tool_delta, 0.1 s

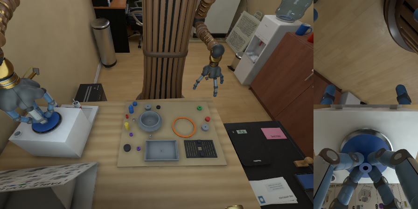R -446 498 345, 0 100 0, 69 0 -73, 16, tips 0 -18 178, 18 0 178, 0 18 178, -18 0 178. L 422 740 841, 11 99 0, -97 10 -22, 195, tips 0 110 179, 110 0 179, 0 -110 179, -110 0 179. Base. Camera 1492, 3 76 65, 100 -4 0

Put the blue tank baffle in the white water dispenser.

R500500504500500500485t500511494i485500491m499484490r516500491 L500500500 B500500500
